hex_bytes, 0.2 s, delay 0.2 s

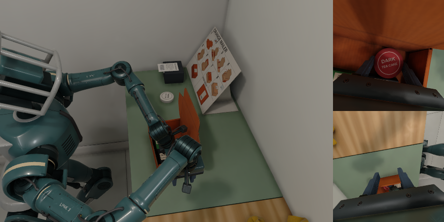R 61 809 472, -1 99 11, -98 1 -21, 50. L 61 970 686, 42 90 10, 22 0 -98, 73. Base. Camera 991, 0 71 70, 100 -1 0

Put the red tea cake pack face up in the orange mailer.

8008008008008008008B88028027FB800800800322800800800
